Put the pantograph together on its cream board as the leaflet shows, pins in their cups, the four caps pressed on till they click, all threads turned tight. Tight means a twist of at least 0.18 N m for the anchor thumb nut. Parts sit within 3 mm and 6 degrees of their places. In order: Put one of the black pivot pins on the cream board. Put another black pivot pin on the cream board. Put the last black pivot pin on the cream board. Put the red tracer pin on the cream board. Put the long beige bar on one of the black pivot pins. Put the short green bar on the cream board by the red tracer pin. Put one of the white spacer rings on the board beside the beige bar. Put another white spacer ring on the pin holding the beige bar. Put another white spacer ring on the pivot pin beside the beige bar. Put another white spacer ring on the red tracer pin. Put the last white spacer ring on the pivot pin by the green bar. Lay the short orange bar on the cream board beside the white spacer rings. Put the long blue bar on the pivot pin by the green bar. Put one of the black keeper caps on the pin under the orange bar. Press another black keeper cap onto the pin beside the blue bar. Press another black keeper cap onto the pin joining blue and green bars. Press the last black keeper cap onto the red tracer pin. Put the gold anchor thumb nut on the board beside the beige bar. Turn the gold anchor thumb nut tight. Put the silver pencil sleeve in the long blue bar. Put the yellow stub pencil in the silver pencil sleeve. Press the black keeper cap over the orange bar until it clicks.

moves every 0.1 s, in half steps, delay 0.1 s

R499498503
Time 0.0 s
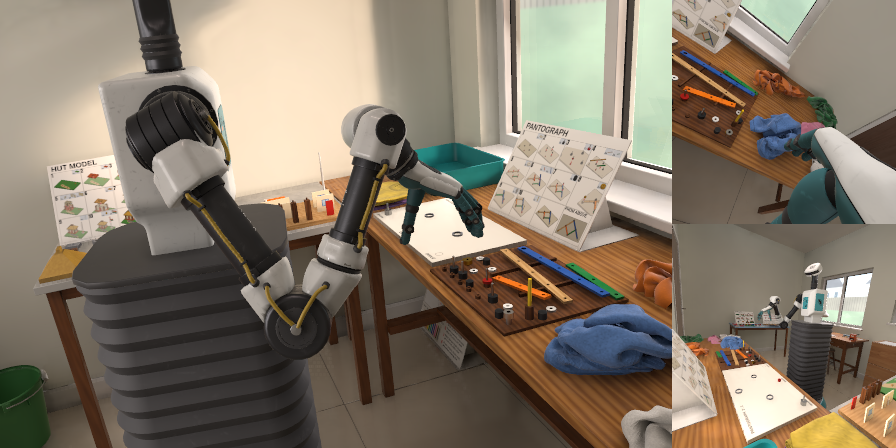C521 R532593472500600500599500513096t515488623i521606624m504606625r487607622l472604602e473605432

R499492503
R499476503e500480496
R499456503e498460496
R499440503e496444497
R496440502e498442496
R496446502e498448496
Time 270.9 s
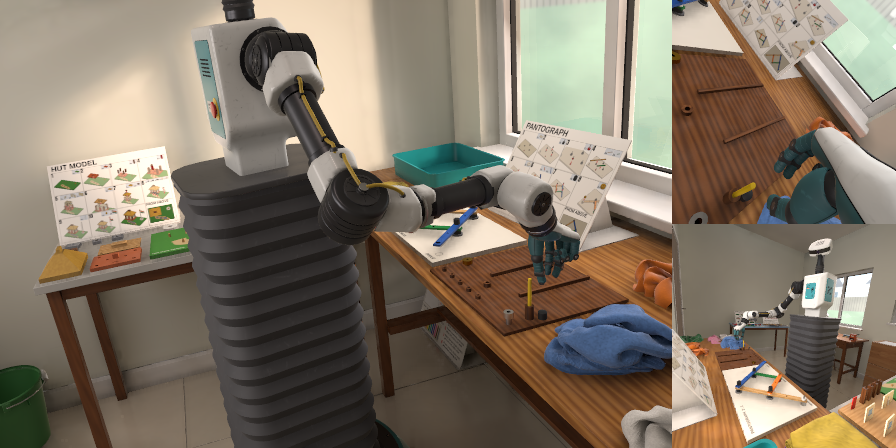C521 R588637504500600500571500570025t515527625i524567625m507567626r490540566l479539560e495576466

R492572506
R495564504
R498552501
R498538501t500506500i500495500m500494500
R499522503
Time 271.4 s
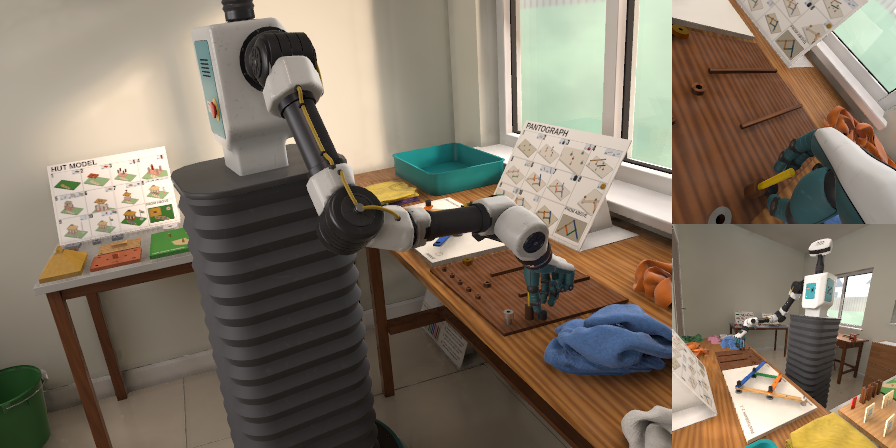C521 R586652505500600500571500570025t515527625i524566625m507567626r490540566l479539560e495584475

R499510503t500506500i500495500m500494500
Rt500506500i500495500m500494500
Rt500506499i500495500m500494499
Rt500502499i500499500m500498499
Rt501511496i499496498m499495497r500500499l500500499
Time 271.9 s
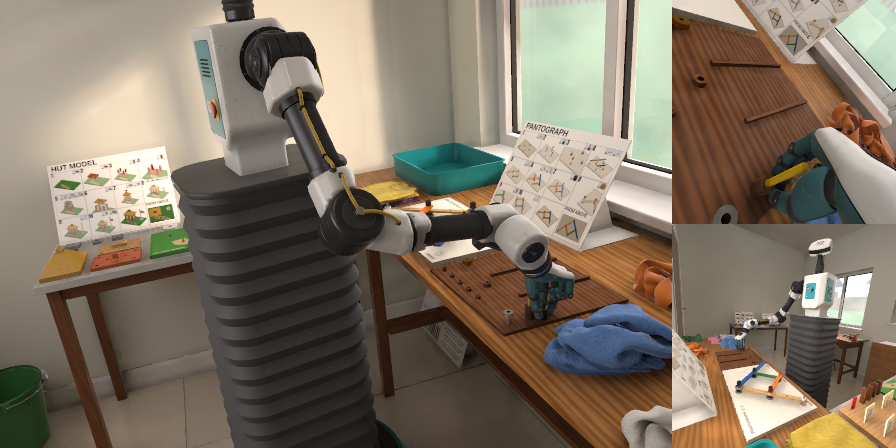C521 R586655505500600500571500570012t515533625i524560626m507560626r490540566l479539560e495584476

Rt502521492i498492496m499491495r500500497l500500497
Rt503527489i498488495m499487494l501500497
Rr500500497
Rt502524490r500500497l501501497
hold
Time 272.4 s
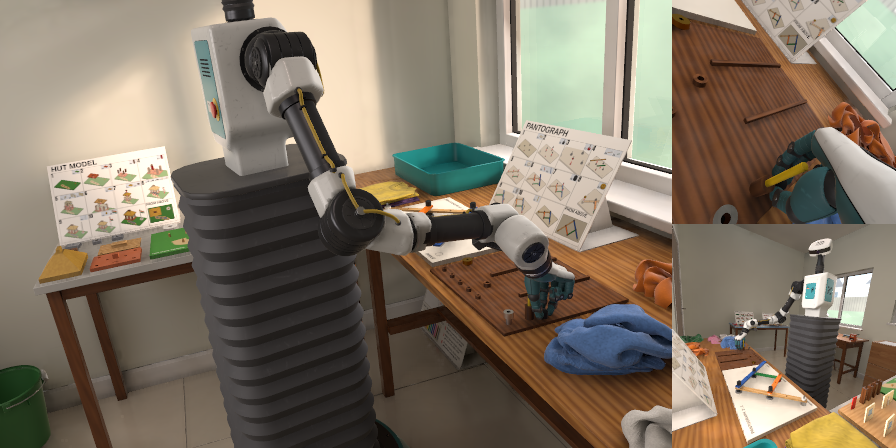C521 R586655505500600500571500570009t516536624i524559625m507559625r490540563l479539557e495584476

R498496501m499487494r500500497
Rr500500497l500500498
hold
R499496503r500501498l500500498
hold
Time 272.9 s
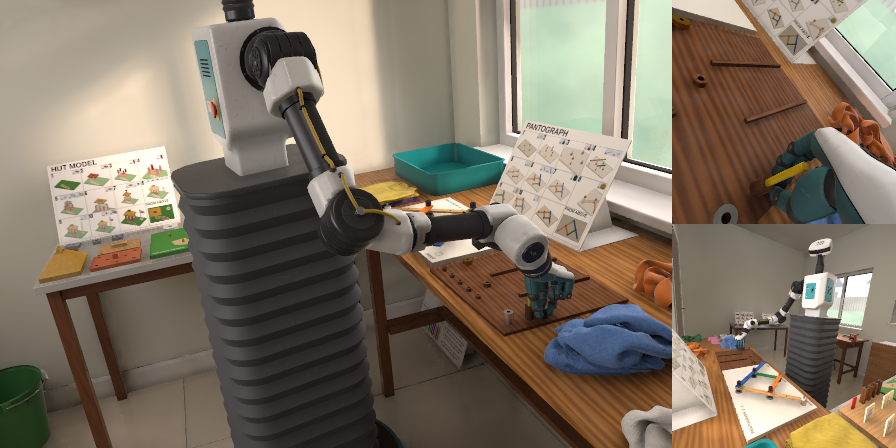C521 R586655505500600500571500570009t516536624i524559625m507560625r490540558l479540553e494584475

hold
R499480503r500501499l500501499
R499458503
R498432501
R496418502r499501499l500501499
R495402509500498500500
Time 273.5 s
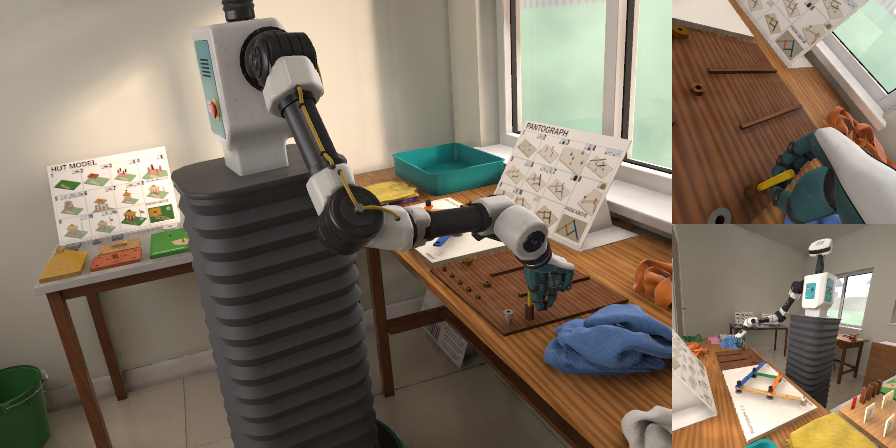C521 R586646505500600500571500570009t516536624i524559625m507560625r490541557l478541552e494579469

R493398523501494502500
R485420558501482502500r500502499
R476454589500470500500
R469482608500460500500
R469492608500458500500
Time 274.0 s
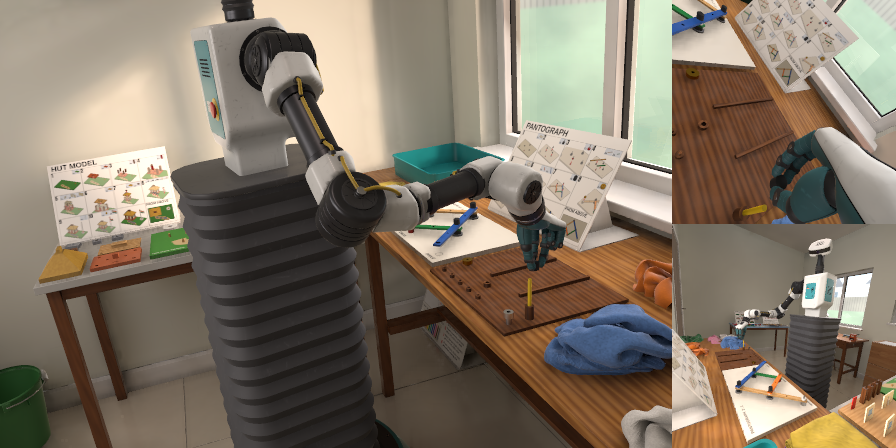C521 R583629516500600500561500579009t516536624i524559625m507560625r490543556l478542551e496579469

R472496604500458500500
R474498599500458500500
R473498597501456502500
R472498595501458502500
R471498598500458500500
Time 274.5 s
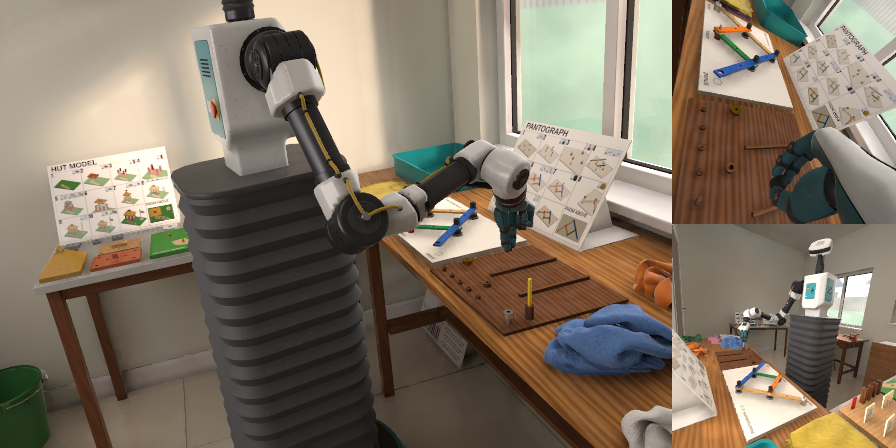C521 R576629540500600500530500595009t516536624i524559625m507560625r490543556l478542551e498591492

R471496598500458500500
R472496600500460500500
R472496595500464500500t501523491
R475498583500472500500
R480496565500480500500
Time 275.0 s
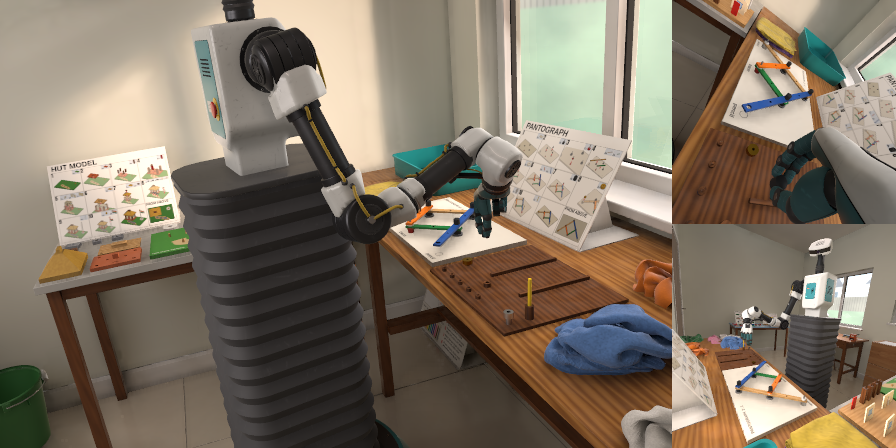C521 R570629563500600501499499600009t515536624i524559625m507560625r490543556l478542551e499596518

R488496539500488500500
hold
hold
R498498501
hold
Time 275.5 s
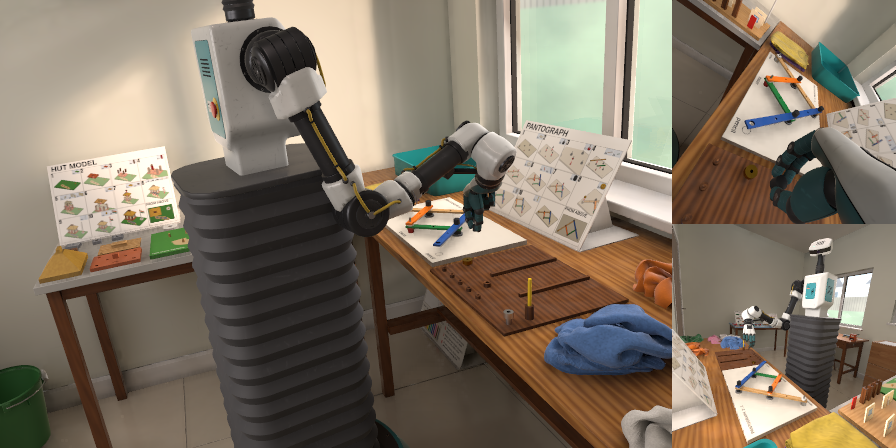C521 R568629569500600501491500600009t515536624i524559625m507560625r490543556l478542551e499596523

B500500503
B500500511
B500500524
B500500537
B500500548
